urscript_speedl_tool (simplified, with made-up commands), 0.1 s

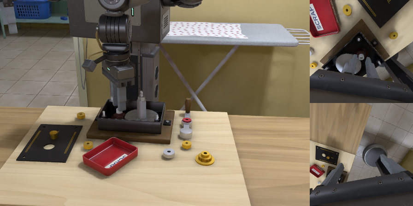R -417 253 1002, 0 100 -1, -48 1 87, 110. L -95 433 857, 1 100 0, -48 0 88, 26. Base. Camera 1390, 0 45 89, 100 -1 0

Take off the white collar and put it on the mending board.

right: speedl(in_tool([0.000, 0.000, 0.000, 0.00, 0.00, 0.00]), a=5)
right: rq_move(0)
left: speedl(in_tool([0.000, -0.001, 0.044, -0.01, -0.01, -0.09]), a=5)
left: rq_move(194)
set_base([0.000, 0.000, 0.00])
